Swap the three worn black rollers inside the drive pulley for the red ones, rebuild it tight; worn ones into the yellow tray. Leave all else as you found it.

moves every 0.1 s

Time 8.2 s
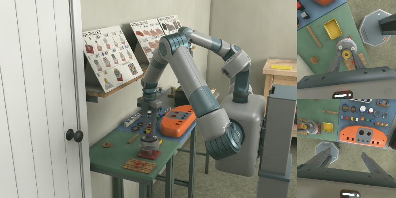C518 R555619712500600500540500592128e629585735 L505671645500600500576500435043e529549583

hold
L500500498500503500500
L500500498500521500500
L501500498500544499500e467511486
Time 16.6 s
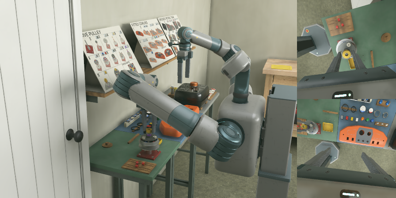C518 R555619712500600500540500592128e629585734 L505670645500600500418500558043e483584565

L501499499500579500500
L501500499500579500500e489525501
L500499498500579500500
L500499498500579500500
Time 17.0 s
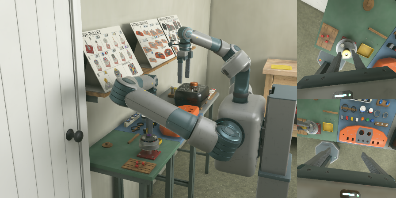C518 R555619712500600500540500592128e629585735 L504670645500600500492500600043e480592564

L500499498500579500500e492522501
L501499499500579500500
L501499499500578500500
L501500499500578501500
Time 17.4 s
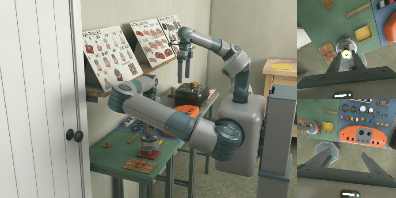C518 R555619712500600500540500592128e629585735 L505670645500600500563499577043e477599564

L500500499500561501500
L501500499500538500500e499508503
hold
L501499499
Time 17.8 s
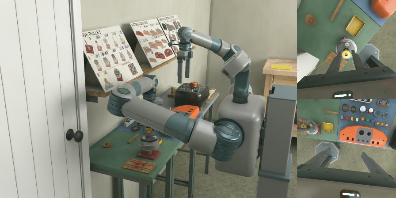C518 R555619712500600500540500592128e629585734 L505671645500600500594500534043e476603565

hold
hold
hold
L500499498500476501460
L500499498500451501460
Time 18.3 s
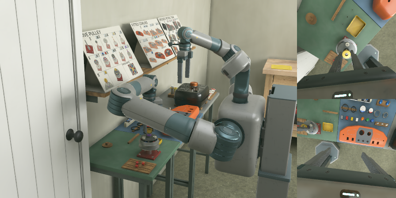C518 R555619712500600500540500592128e629585734 L504670645500600500590500544033e476602565

L501499498500432500467
L501499498500424500500e506482500
L501499498500422500500
L501499498500421500500
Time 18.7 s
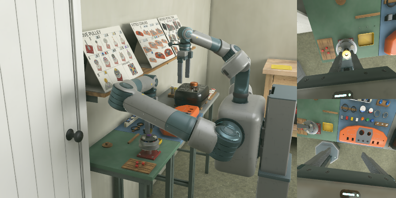C518 R555619712500600500540500592128e629585734 L504670645500600500529500596033e478597564

L501499498500421500500e509478501
L501499498500421500500
L501499498500421500500
L501499498500421500500e511477502
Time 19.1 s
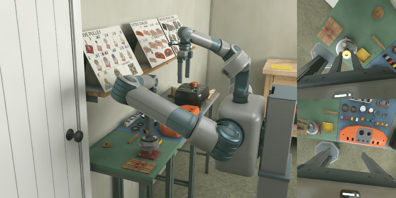C518 R555619712500600500540500592128e629585734 L504670645500600500446500584033e481590564

L501499498500421500500
L501499498500421500500
L501499498500421500500e516474504
L501499498500421500500
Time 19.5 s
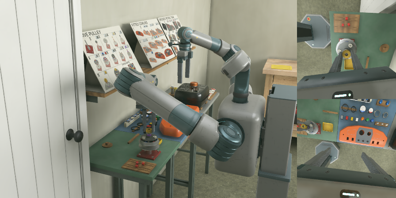C518 R555619712500600500540500592128e629585735 L504670645500600500403500523033e485582565

L501499498500421500500
L501499498500421500500e522472507
L501499498500421500500
L501499498500422500500
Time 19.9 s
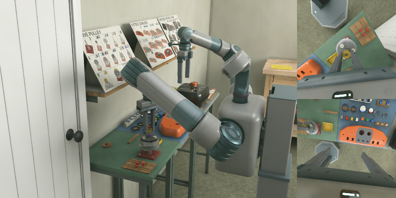C518 R555619712500600500540500592128e629585734 L504670645500600500427500432033e491572566

L501499498500422500500
L502499498500421500500e531471513
L502499498500421500500
L502499498500421500500
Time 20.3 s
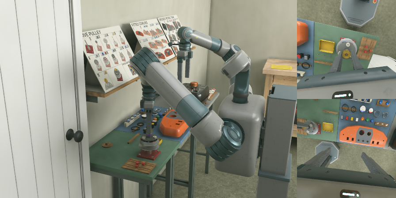C518 R555619712500600500540500592128e629585734 L504670645500600500505500400033e501563569

L502499498500421500500
L501498498500425500500
L501498498500445500500
hold
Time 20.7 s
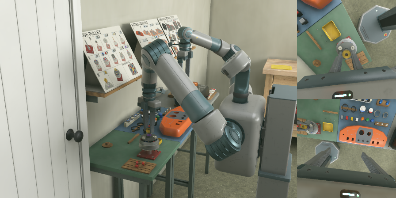C518 R555619712500600500540500592128e629585734 L504670645500600501572501430033e512555574

hold
hold
hold
hold
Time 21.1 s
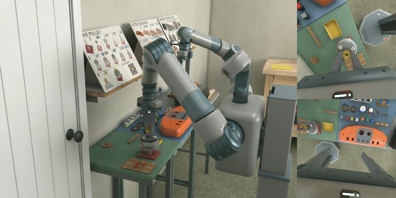C518 R555619712500600500540500592128e629585734 L504670645500600501576501435033e513554574

L501499498499500500510
hold
hold
hold
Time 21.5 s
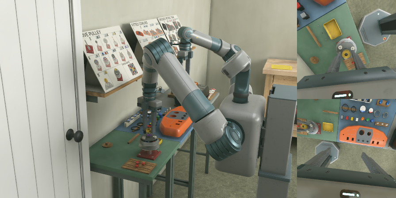C518 R555619712500600500540500592128e629585734 L504670645500600500576500435043e513555575

L501499499500513500500
L501499499501536500500
L501499499501558500500
L500499499500571500500
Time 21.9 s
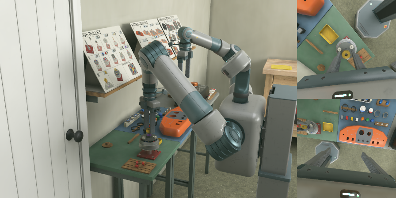C518 R555619712500600500540500592128e629585734 L505670645500600500544500410043e509557573

L500499499500576500500
L500499499500578500500
L500499499500578500500e467530490
L500499499500579500500
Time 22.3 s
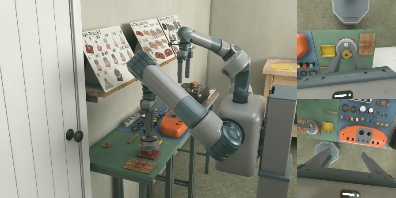C518 R555619712500600500540500592128e629585734 L505670645500600500461500408043e497566568

L500500499500579500500
L500500499500578500500e475531494
L500500499500578500500
L500499498500578500500
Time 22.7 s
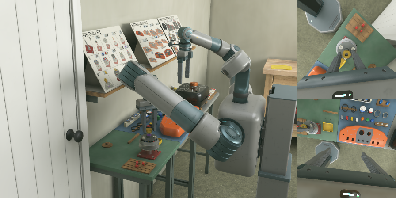C518 R555619712500600500540500592128e629585735 L504670645500600500404499471043e489575566

L501499498500579500500e481529496
L501499498500579500500
L500499499500579500500
L501499499500579500500e486527500
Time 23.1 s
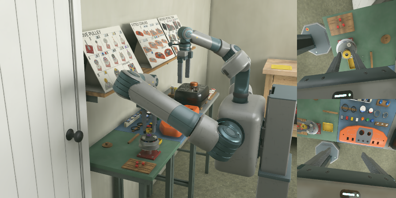C518 R555619712500600500540500592128e629585734 L504670645499600500411499545043e483584564

L501499499500578500500
L501499499500578500500
L500499499500578500500e491524503
L500500499500579500500
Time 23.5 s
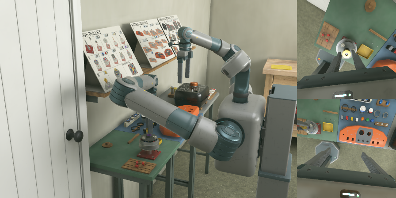C518 R555619712500600500540500592128e629585735 L505670645500600500477499597043e479592564

L500500498499579500500
L501500498500579500500e494521504
L501499499500579500500
L501499499500579500500
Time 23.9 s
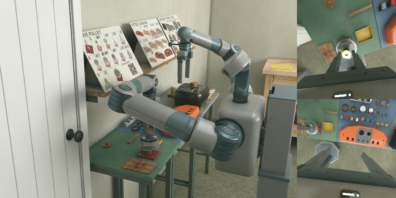C518 R555619712500600500540500592128e629585735 L505670645500600500568500573043e477599564

L500499499500566500500
L500499499500543500500
L500499499
hold
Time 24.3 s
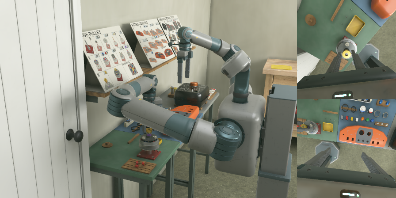C518 R555619712500600500540500592128e629585735 L504670645500600500594500534043e476603565

hold
hold
L501499498500475501460e502493500
L501499498500451501460
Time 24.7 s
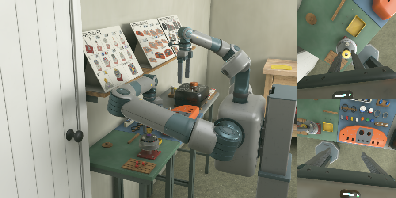C518 R555619712500600500540500592128e629585734 L504670645500600500590500544033e476603565

L501499499500431500463e506482501
L501499499500425500500
L501499499500422500500
L501499499500422500500
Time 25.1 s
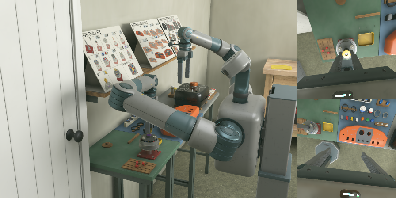C518 R555619712500600500540500592128e629585735 L504670645500600500540500592033e478597565

L501499498500421500500e508479500
L501499498500421500500
L501499498500421500500
L501499498500421500500e511477501
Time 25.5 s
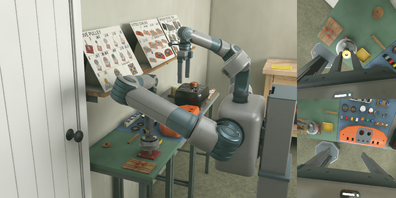C518 R555619712500600500540500592128e629585735 L504670645500600500455500589033e480590564

L501499498500421500500
L501499498500421500500
L501499498500421500500e515475504
L501499498500421500500
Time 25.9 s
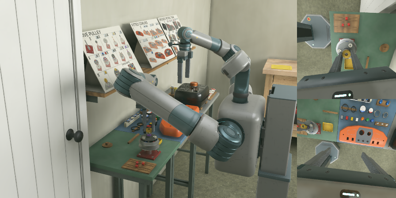C518 R555619712500600500540500592128e629585735 L504670645500600500401500512033e484582565

L501499498500421500500
L501499498500421500500e521472507
L502499498500421500500
L502499498500421500500
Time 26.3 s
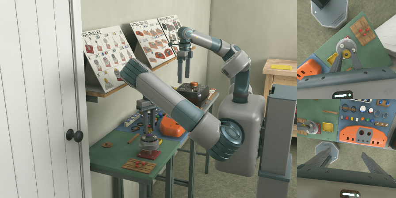C518 R555619712500600500540500592128e629585734 L504670645500600500427500432033e491573566

L502499498500421500500
L502499498500421500500e530472512
L502499498500421500500
L502499498500421500500
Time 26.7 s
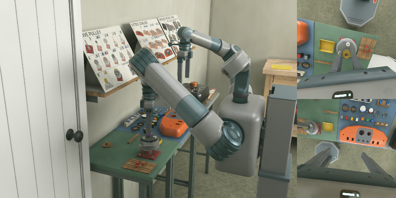C518 R555619712500600500540500592128e629585734 L504670645500600500505500400033e500564569

L502499498500421500500
L502499498500425500500
L502499498500446500500
L502499499500469500500
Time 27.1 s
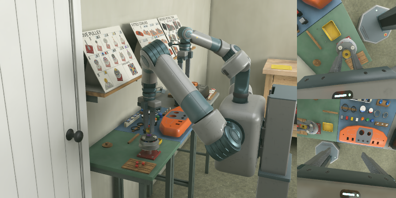C518 R555619712500600500540500592128e629585734 L504670645500600500572500430033e511556573

hold
hold
hold
hold
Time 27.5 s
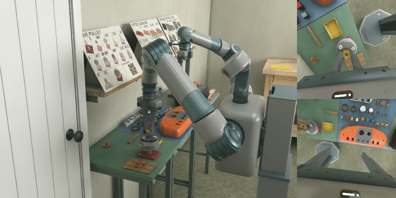C518 R555619712500600500540500592128e629585734 L504670645500600500576500435033e512555574

L502499499500501500511
hold
hold
hold
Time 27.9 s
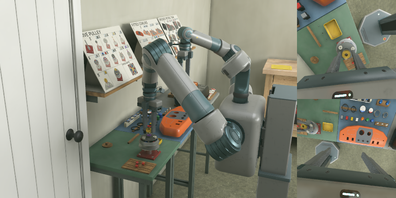C518 R555619712500600500540500592128e629585734 L505670645500600500576500435044e512555574

L500499498500513500500
L500499498500536500500
L500499498500558500500
L500500498500571500500
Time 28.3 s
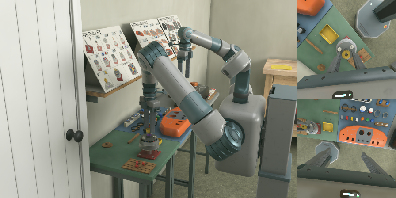C518 R555619712500600500540500592128e629585734 L505670645500600500545500410044e508558572

L500500499500577500500e464528489
L501500499500578500500
L501499499500579500500
L500499499500578500500
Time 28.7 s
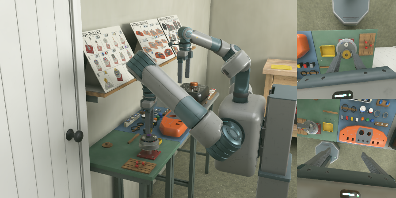C518 R555619712500600500540500592128e629585735 L505670645500600500461500408044e497566568

L500499499500578500500e473532493
L500499499500578500500
L500499499500579500500
L500499499500579500500e480529496
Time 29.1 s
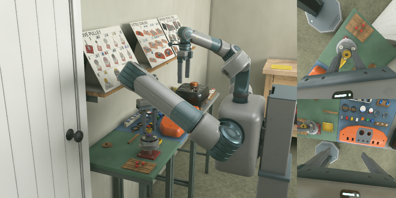C518 R555619712500600500540500592128e629585734 L505670645500600500404500471044e489576566

L500499499500579500500
L501500498500578500500
L501500498500578500500
L501500498500578500500e487526500
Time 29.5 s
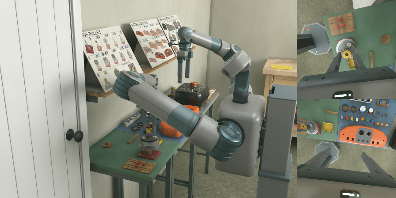C518 R555619712500600500540500592128e629585734 L505670645500600500411500545044e483585564

L500499499500579500500
L500499499500579500500
L500499499500579500500
L500499499500579500500e492523502
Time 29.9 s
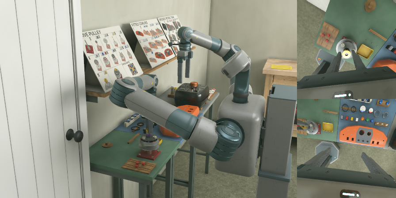C518 R555619712500600500540500592128e629585735 L505670645500600500488500599044e479593564

L501499498500579500500
L501499499500579500500
L501500499500579500500e495520505
L501500499500578501500
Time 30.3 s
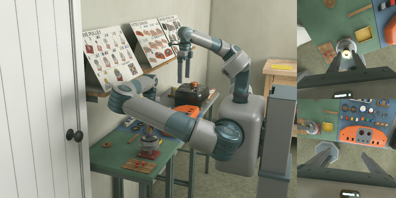C518 R555619712500600500540500592128e629585734 L504670645500600500568499573044e477600564

L500499499500565501500
L501499498500542501500
L500499498500521500500
hold
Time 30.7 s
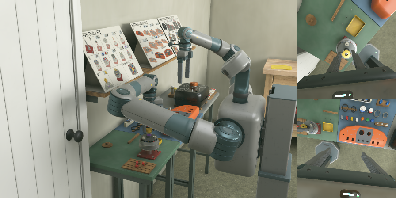C518 R555619712500600500540500592128e629585734 L504670645500600500594500534044e476603565

L501500499500502500500
L501499499
hold
hold
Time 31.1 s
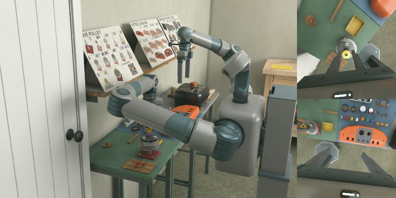C518 R555619712500600500540500592128e629585734 L505670645500600500594500533044e476603565

L501499499500476500460
L500499499500451500460e504489502
L501499499500432500468
L501499499500424500500
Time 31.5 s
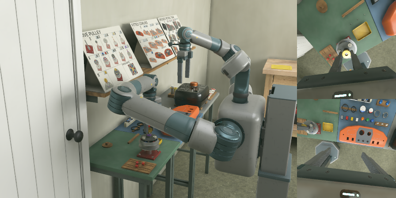C518 R555619712500600500540500592128e629585734 L504670645500600500567500574032e477601565

L501499499500422500500e506481499
L501499499500421500500
L501499499500421500500
L501499498500421500500e509478500
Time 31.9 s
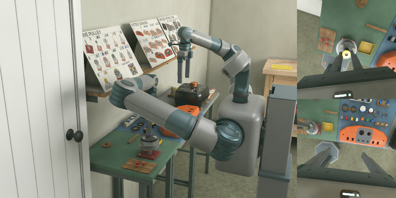C518 R555619712500600500540500592128e629585735 L504670645500600500497500600032e479594565

L501499498500421500500
L501499498500421500500
L501499498500421500500
L501499498500421500500e513476502
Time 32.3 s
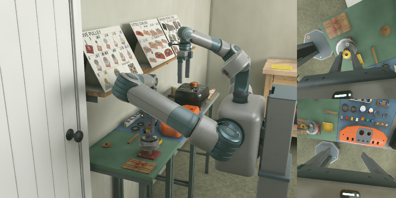C518 R555619712500600500540500592128e629585735 L504670645500600500421500562032e482587565

L501499498500421500500
L501499498500421500500
L501499498500421500500e518473505
L501499498500421500500
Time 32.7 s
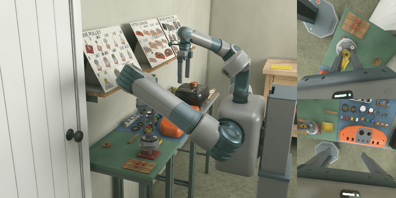C518 R555619712500600500540500592128e629585734 L504670645500600500405500469032e487579565

L502499498500421500500
L502499498500422500500
L502499498500422500500e527471510
L502499498500421500500
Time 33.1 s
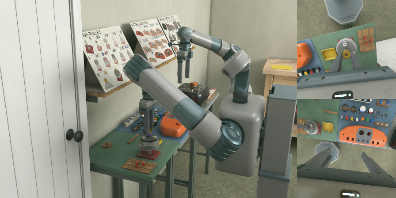C518 R555619712500600500540500592128e629585734 L504670645500600500462500407032e494569567

L502499498500421500500
L502499498500421500500
L502498498500421500500
L502497498500425500500
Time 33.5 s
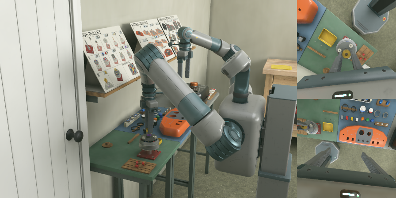C518 R555619712500600500540500592128e629585734 L504670645500600500547500412032e504560570

L502496498500445500500
hold
L501497499500488500500
hold
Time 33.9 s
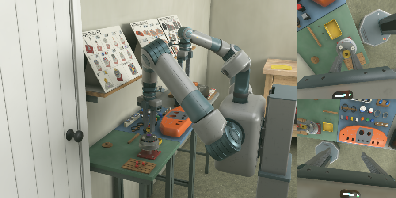C518 R555619712500600500540500592128e629585734 L504669645500600500576500435032e511555573

hold
L501499499
L502494499500501500500
L503484500500503500500
L507477504500510500500
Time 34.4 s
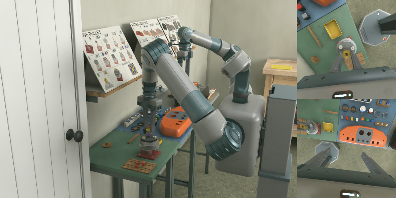C518 R555619712500600500540500592128e629585734 L504668645500600500576500435032e512555573

L514477509500522500500
L521487515500537500500
L527502521500550500500
L531515524500560500500
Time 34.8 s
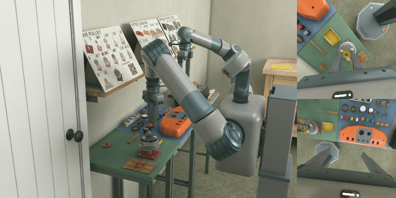C518 R555619712500600500540500592128e629585734 L510663649500600500550500413032e511556574

L532524525500564500500
L531530524500566500500
L530535523501567499500
L528543521501564499500
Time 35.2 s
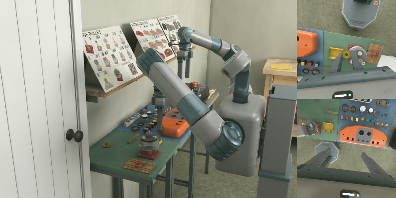C518 R555619712500600500540500592128e629585734 L520672658499600499480499402032e505568582

L525552519501558499500
L520558515501545500500
L513560509501529500500e496541528
L507555504e498533522
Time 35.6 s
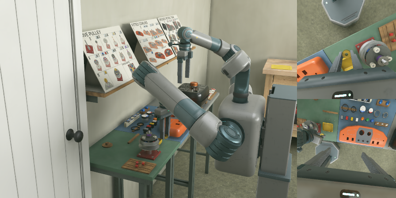C518 R555619712500600500540500592128e629585734 L527690663500600500431500427032e501583592

L503545500
L502533499
L501520499
L501510499
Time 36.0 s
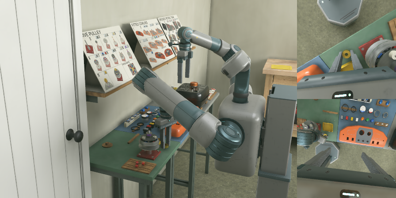C518 R555619712500600500540500592128e629585734 L527702664500600500428500431032e501589596

hold
hold
hold
L500500498500500500518
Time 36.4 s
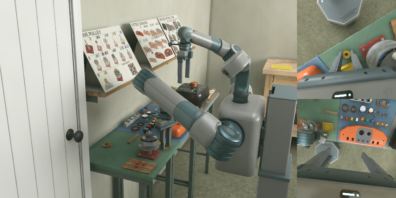C518 R555619712500600500540500592128e629585734 L527703664500600500428500430032e501590597

hold
hold
hold
L501497499
L501486499
